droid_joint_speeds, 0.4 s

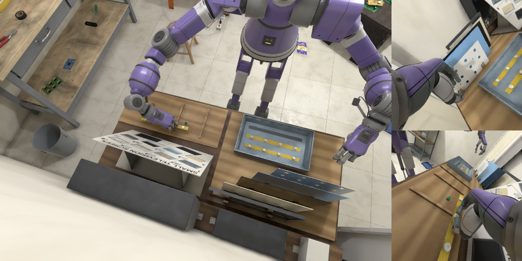R joints 67 50 -46 55 106 -86 -98, 488 -340 883, 1 9 -100, 0 100 9, 1, tips 17 36 106, 18 60 107, 7 44 66, -10 42 59. L joints 19 51 17 117 61 -71 -9, 462 360 1015, 21 0 -98, -92 34 -19, 30, tips 15 -25 124, 23 -70 126, 7 -70 125, -10 -40 67. Torso joints 482. Camera 836 -28 1853, -34 -18 -92, -31 95 -7

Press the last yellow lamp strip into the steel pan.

[-0.40, 0.33, 0.16, 1.22, -0.05, 0.65, 0.52, 1.00, 0.000, 0.003, 0.001, 0.000, 0.000, 0.000, 0.000, 0.001, -0.003, 0.000, 0.000, -0.002, 0.00, 0.00, 0.00, 0.00, 0.00, 0.00, 0.00, 0.69, 0.000, 0.000, 0.000, 0.000, 0.000, 0.000, 0.000, 0.000, 0.000, 0.000, 0.000, 0.000, 0.000]
